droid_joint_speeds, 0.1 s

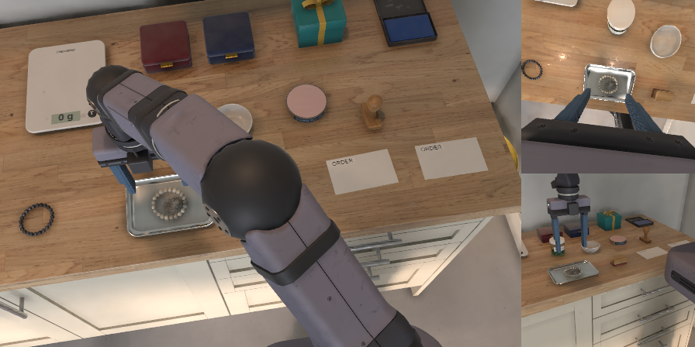R joints -34 42 80 0 58 34, 471 282 117, 0 0 -100, 0 -100 0, 83. Torso joints 920. Camera 40 133 981, 43 -3 -90, -15 -99 -4

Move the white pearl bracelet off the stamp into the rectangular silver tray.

done
